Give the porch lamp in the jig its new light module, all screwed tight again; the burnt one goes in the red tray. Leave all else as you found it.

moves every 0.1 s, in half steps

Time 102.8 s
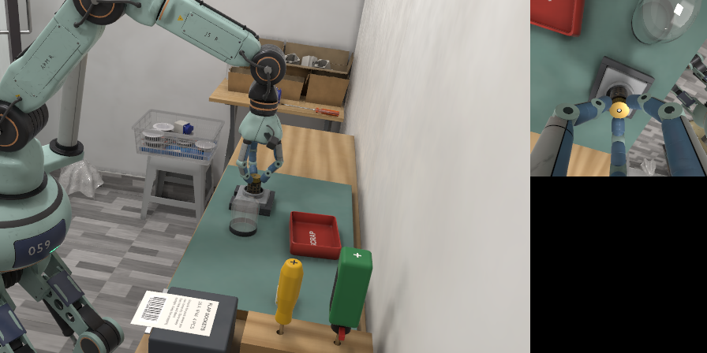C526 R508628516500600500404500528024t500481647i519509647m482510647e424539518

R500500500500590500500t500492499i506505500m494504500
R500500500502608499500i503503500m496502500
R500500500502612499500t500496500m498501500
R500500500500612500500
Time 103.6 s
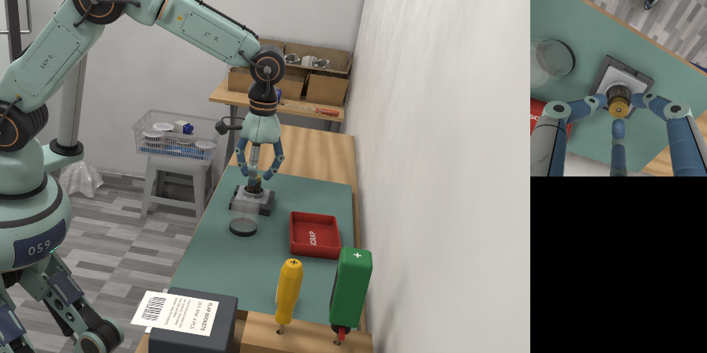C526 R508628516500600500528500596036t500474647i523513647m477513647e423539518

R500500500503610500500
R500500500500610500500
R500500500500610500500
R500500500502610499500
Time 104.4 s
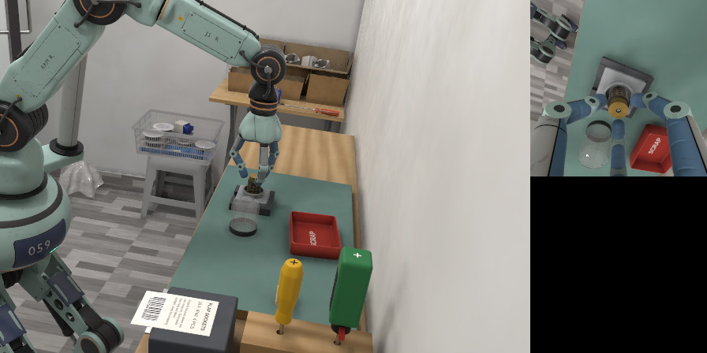C526 R508628516500600499593500463036t500474647i523513647m477513647e424539518

R500500500502610499500
R500500500502610499500
R500500500502610499500
R500500500502610499500
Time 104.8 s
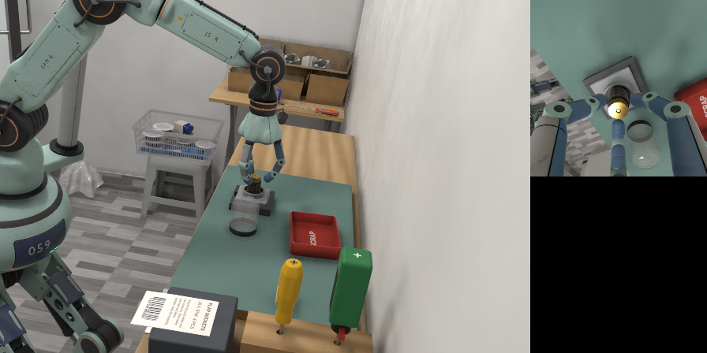C526 R508628516500600500535500406036t500474647i523513647m477513647e424539518

R500500500500608500500
R500500500500610500500
R500500500502610499500
R500500500502612499500
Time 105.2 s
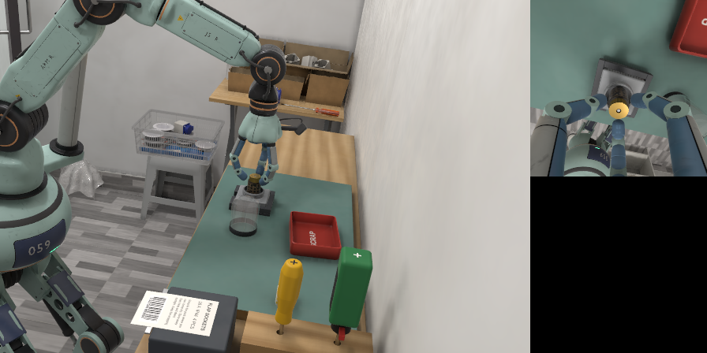C526 R508628516500600500455500411036t500474647i523513647m477513647e424539518

R500500500500610500500
R500500500500608500500
R500500500502604499500
R500500500502564499500
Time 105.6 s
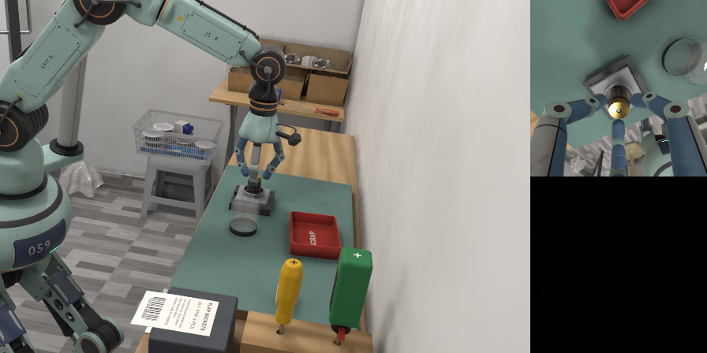C526 R508628516500600500404500471036t500474647i523513647m477513647e424539518

R500500500500524500500
hold
hold
Rt500506500i494497500m505497500
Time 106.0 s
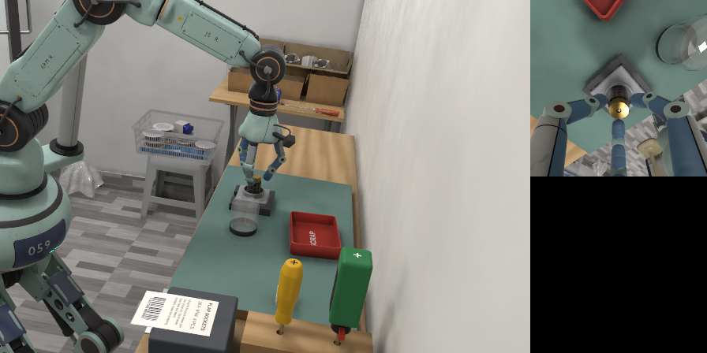C526 R508628516500600500402500482036t500475647i523513647m477513647e424539518

Rt500512500i489494500m510494500
Rt500502499i497499499m503499499
Rt500505497i492495496m508496496
Rt500510495i487492493m513493493
Rt500513495i484490491m516491492
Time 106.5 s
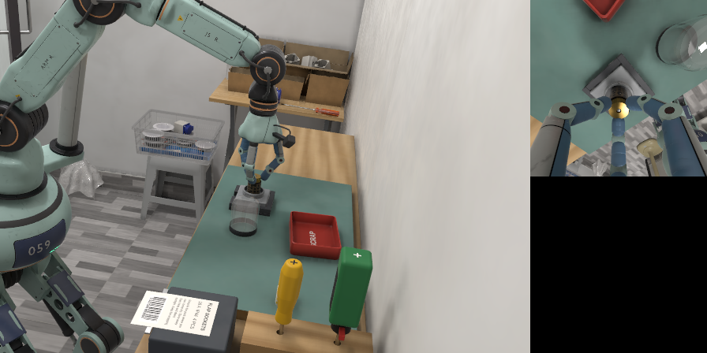C526 R508628516500600500402500481021t500482645i516509646m483509646e424539518

R500498500500492500500t500508497i489494495m511494495
R500498500500456500500
R500498500500418500500m511495495
R500498500498400501500i489493494m512495495
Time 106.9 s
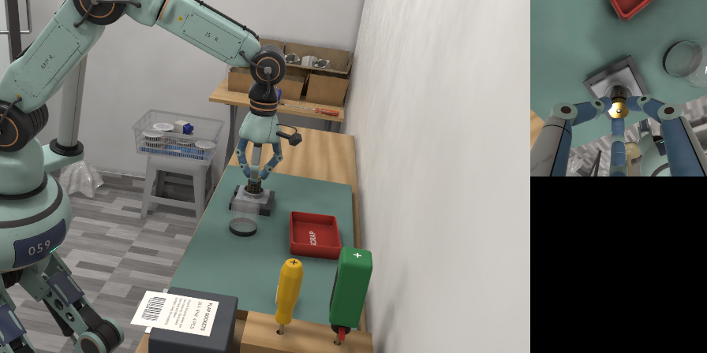C526 R508628516500600500413500452021t500482646i516510646m483509646e424539518

R500500500498396501500t500509496i487492493m514494494
R500500500500396500500t500510495i486491492m515493492
R500498500500396500500t500511495i485491492m516493492
R500498500500396500500
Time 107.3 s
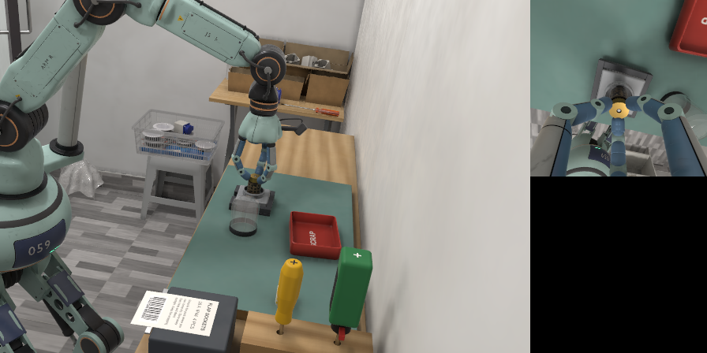C526 R508628516500600500472500404021t500482645i516510646m484509646e424539518

R500500500500396500500
R499500498498398501500
R500498500498396501500
R500498500500396500500
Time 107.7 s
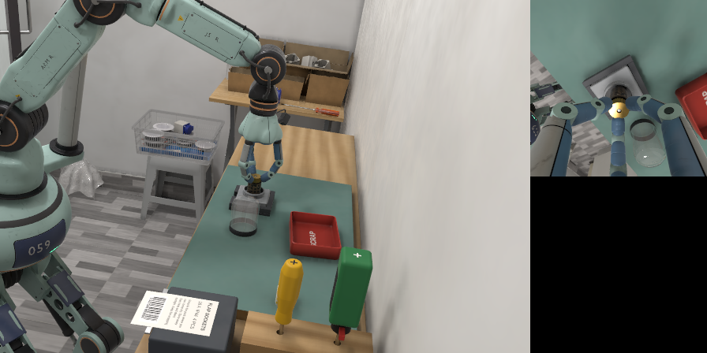C526 R508628516500600500548500412021t500482645i516510646m484509646e424539518

R500498500500396500500
R500500500500398500500
R500500500498396501500
R500498500498396501500
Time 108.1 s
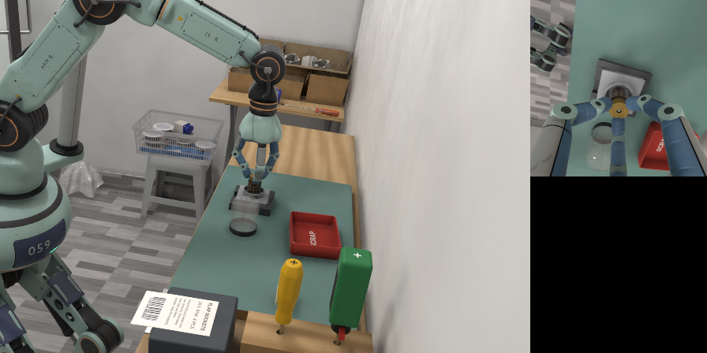C526 R507628516500600500596500472020t500482645i516510646m484509646e424539518

R500498500500396500500
R500500500500396500500
R500500500500396500500
R501498502498396501500
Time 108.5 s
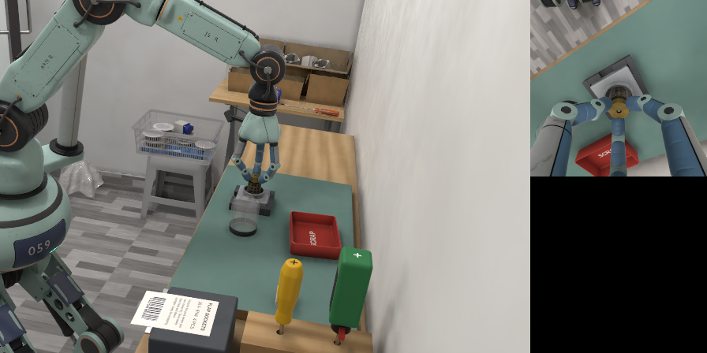C526 R507628516500600500588500548020t500482645i516509646m484509646e424539518

R501498502498396501500
R500500500500396500500
R500500500500396500500
R500500500499396498500
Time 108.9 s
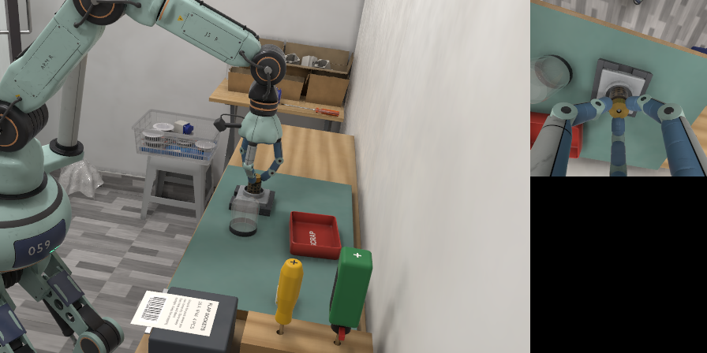C526 R508628516500600500529500596020t500482645i516509646m484509646e424539518

R500500500499396498500
R500498500498396501500
R501498502498396501500
R501500502500396500500
